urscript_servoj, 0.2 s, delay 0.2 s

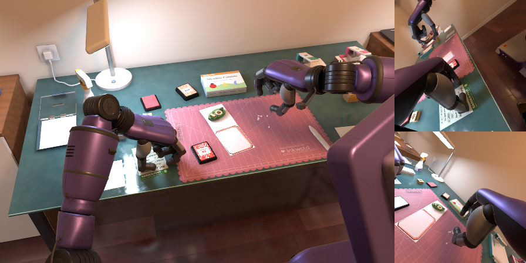R joints 121 28 -89 105 53 -63 66, 898 9 145, 32 14 -94, 86 37 35, 31, tips 27 42 202, 27 122 203, 11 76 129, -17 71 116, -37 68 105. L joints 74 49 -30 90 98 -99 -48, 785 434 4, 0 -2 -100, -12 99 -2, 18, tips 29 -50 196, 29 -112 198, 11 -76 130, -17 -70 116, -37 -69 104. Torso joints 156. Camera -71 474 967, 72 -15 -68, -21 -98 -1
servoj([2.1074, 0.4805, -1.5611, 1.8279, 0.9316, -1.1006, 1.1509]) # right
rq_move(208) # right
set_thumb([0.027, 0.042, 0.202]) # right
set_index([0.027, 0.122, 0.203]) # right
set_middle([0.011, 0.076, 0.129]) # right
set_ring([-0.017, 0.071, 0.116]) # right
set_little([-0.037, 0.068, 0.105]) # right
servoj([1.2985, 0.8468, -0.5178, 1.5698, 1.7101, -1.7310, -0.8463]) # left
rq_move(228) # left
set_thumb([0.029, -0.050, 0.196]) # left
set_index([0.029, -0.112, 0.198]) # left
set_middle([0.011, -0.076, 0.130]) # left
set_ring([-0.017, -0.070, 0.116]) # left
set_little([-0.037, -0.069, 0.104]) # left
set_torso([0.156])

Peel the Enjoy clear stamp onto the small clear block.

set_index([0.027, 0.123, 0.204]) # right
set_middle([0.011, 0.076, 0.130]) # right
servoj([1.2941, 0.8473, -0.5155, 1.5699, 1.7128, -1.7273, -0.8485]) # left
rq_move(237) # left
set_thumb([0.030, -0.055, 0.195]) # left
set_index([0.031, -0.106, 0.196]) # left
set_middle([0.011, -0.076, 0.126]) # left
set_ring([-0.017, -0.071, 0.113]) # left
set_little([-0.037, -0.069, 0.101]) # left
